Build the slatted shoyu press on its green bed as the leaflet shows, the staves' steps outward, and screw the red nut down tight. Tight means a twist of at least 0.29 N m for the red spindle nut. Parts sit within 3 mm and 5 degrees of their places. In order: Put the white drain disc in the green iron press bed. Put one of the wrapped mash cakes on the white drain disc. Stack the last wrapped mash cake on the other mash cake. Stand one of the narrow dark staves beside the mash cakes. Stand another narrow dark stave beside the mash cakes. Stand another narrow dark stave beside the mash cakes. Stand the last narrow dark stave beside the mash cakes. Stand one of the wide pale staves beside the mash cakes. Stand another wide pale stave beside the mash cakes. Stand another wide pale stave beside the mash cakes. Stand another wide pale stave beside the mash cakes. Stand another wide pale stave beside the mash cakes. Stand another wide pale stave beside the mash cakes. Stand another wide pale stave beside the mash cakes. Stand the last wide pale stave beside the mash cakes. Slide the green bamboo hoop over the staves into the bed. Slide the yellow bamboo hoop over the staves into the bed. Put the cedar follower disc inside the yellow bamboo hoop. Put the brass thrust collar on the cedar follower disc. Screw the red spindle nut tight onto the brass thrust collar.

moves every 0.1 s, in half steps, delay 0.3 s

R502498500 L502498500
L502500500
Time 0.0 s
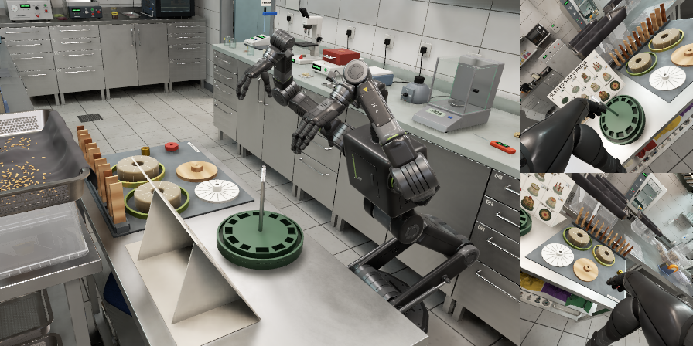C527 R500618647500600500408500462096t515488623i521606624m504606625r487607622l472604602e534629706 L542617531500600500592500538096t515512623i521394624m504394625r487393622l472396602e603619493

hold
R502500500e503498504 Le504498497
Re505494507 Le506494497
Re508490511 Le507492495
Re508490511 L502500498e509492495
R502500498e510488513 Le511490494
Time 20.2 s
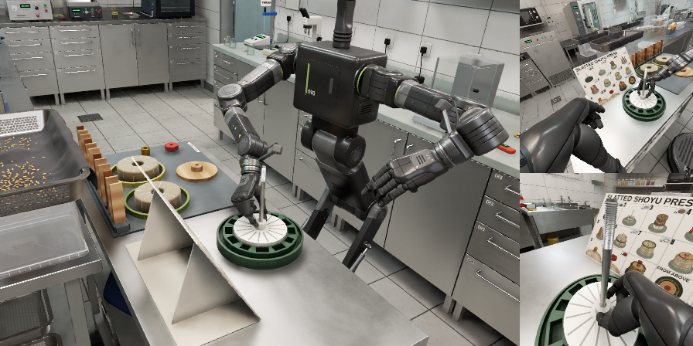C527 R507667509541585466441496419012t515529624i515567625m506545563r490543556l478542551e480615621 L577612459490591541597500524080t515512623i517394624m504440609r487436614l474422609e633585513

hold
Rt501510497i502489497 L491496509500498500500t500495501i500505501m500500499l500499497
Rt500501500i500499500 L478496519500496500500t500489502i500511502
R501496504t500499500i500501500 L455498537500492500500t500488501i500512501
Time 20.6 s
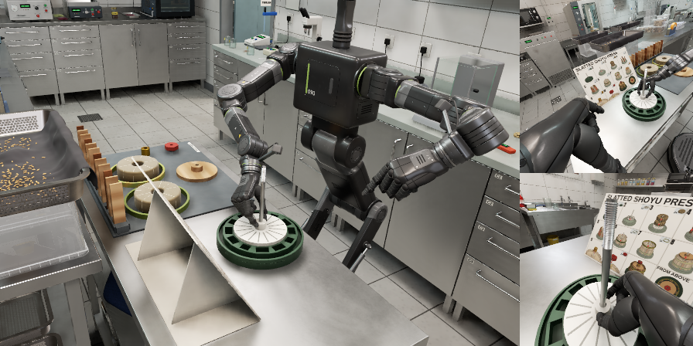C527 R507667509541585466441496419012t515529624i515567625m506545563r490543556l478542551e480615621 L577612459490591541597500524072t515512623i515395624m506456575r490460567l479462563e633585513

Rt500499500i500501500 L427498555500486500500t500488500i500513500
R500494502t500498500i500501500 L403496570500482500500t500490500i500510500
R500494502t500497500i500502500 L392494578500480500500t500496500i500505500
R499486504t500490500i500509500m500499504r500499504l500499503 L386496578500478500500
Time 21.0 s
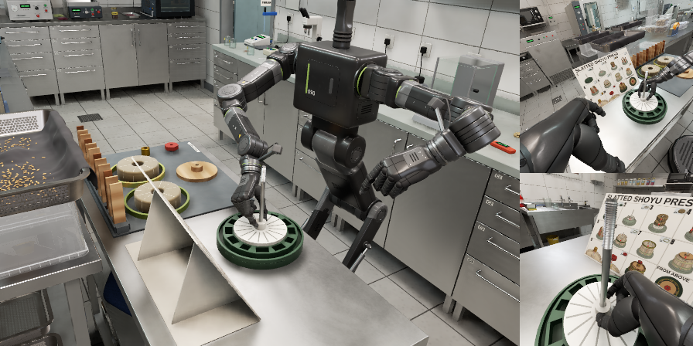C527 R507667509541585466441496419014t515528624i515569625m506545563r490543556l478542551e480615621 L572612462489591541596500527056t515502625i515405626m506456574r490460567l478461560e635586514

R495476509t500485500i500513500m500498507r500499503 L384496581500478502500t500493500i500507500m500500499r500500499l501500499
R482456519t500486500i500512500m500499509r500498506l501498506 L384498581500478502500t500499500i500501500m499500500l501500500
R466430533i500506500r500499504l500499503 L386498580500478502500t500498500i500503500m500501500
R440420549500502500500m500501504r500500504l500500503e445454544 L386504580500478500500i500498500m500500501e451490483
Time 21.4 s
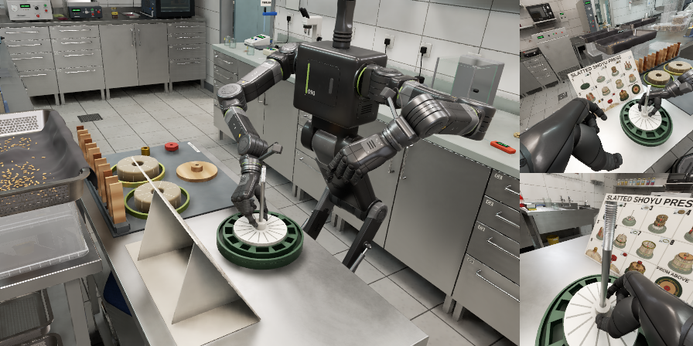C527 R507667509541585466441496419020t515523624i515573626m506544563r490543556l478541552e479615621 L551612476484591539592499539044t515494625i515414625m506456574r490460567l478461560e638586515

R416438564r500500503l500500502e440458563 L388510580500478500500e443488482
R399468572502504502500m500500502e443470572 L388518580498478500500e431492481
R391494576504506501500m500500501r500500502e452482575 L390530578500478502500e421500483
R389506574505506503500r500500502l501500501e461488570 L391540576500478502500
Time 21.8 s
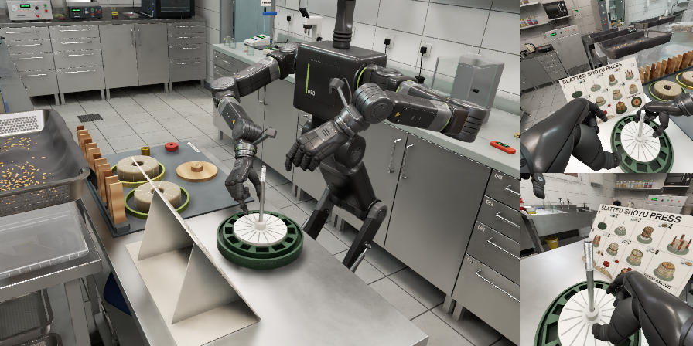C527 R500655514541585465441496420039t515510624i515584626m506543572r490541562l478540557e472609627 L527613491478591536585500553039t515491625i515418626m506457574r490460566l479461560e630586512

R389510572505506503500r500499501e467490571 L395546573500480502500
R389510572505506503500e473490568 L397556573500480500500
R387512574504508501500l500499501e476492564 L401564570500480500500
R387510572504508501500e482492559 L402566568500480500500
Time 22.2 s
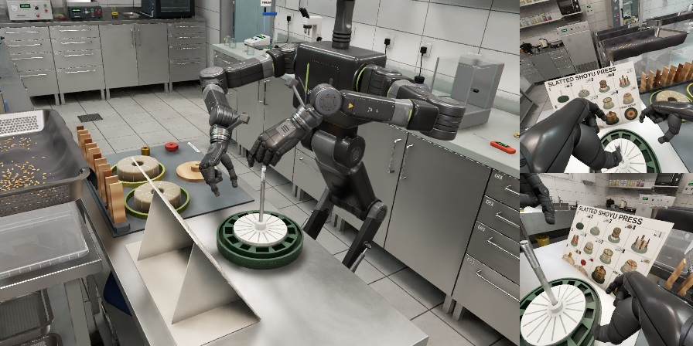C527 R479652528538586466438496422040t515509624i515584626m506543574r490541565l478540559e461605642 L504619505473591532576500564040t515491625i515416626m506456575r490460566l479461560e615585508

R389512574504506501500e485494555 L404570568500480500500
R389508572505506503500 L404568568498482502500
R387510572505508503500 L404570568498482502500
R389510572505508503500 L404570568500480500500
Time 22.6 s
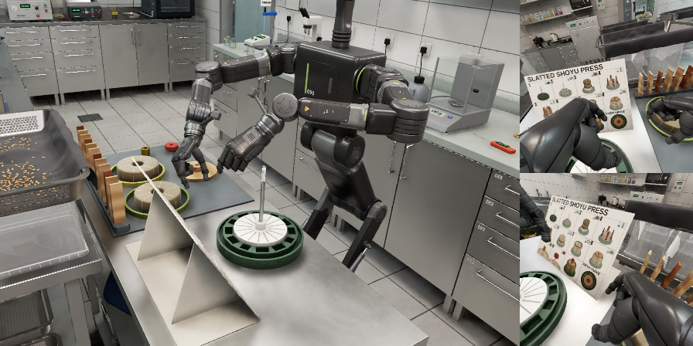C527 R455655542535588467434498425040t515509624i515584626m506543574r490540566l479539560e456603655 L483632518469591529567499574040t515491625i515416626m506456575r490460566l479461560e593588508

R389510574505506503500 L404570568500480500500
R391512572505506503500 L406570565498480500500e389542576
R396514567504506501500 L411570561498482500500e400538582
R424522551504506501500 L433562544500486502500
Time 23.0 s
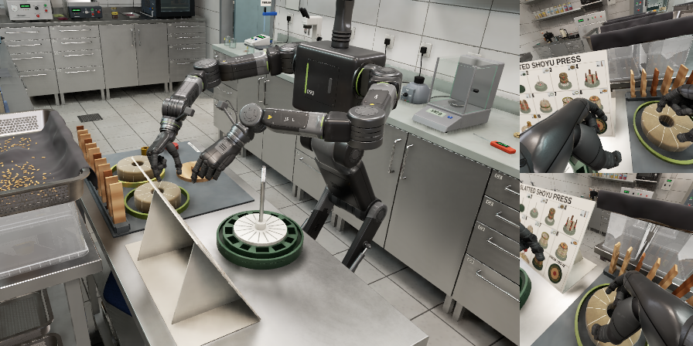C527 R432657556532589468430499428040t515509624i515584626m506543574r490540566l478539560e454603665 L463646531466591525558500582040t515491625i515416626m506456575r490460566l479461560e569597515

R463528525 L469554522500492500500
R493526505 L494536503
R504514497
hold
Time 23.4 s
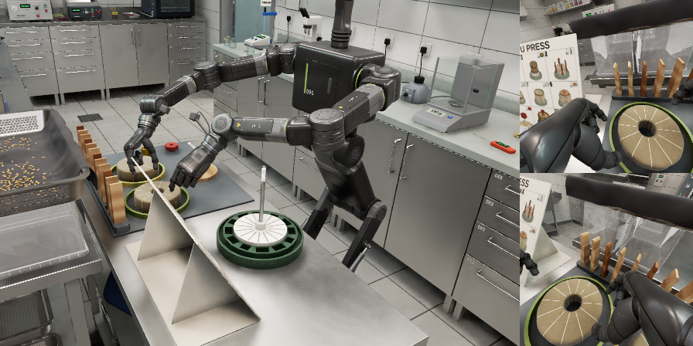C527 R411661569530590469427500431040t515509624i515584626m506543574r490540566l478539560e454606667 L444660543463591521548500588040t515491625i515416626m506456575r490460566l479461560e550605530

hold
hold
hold
hold
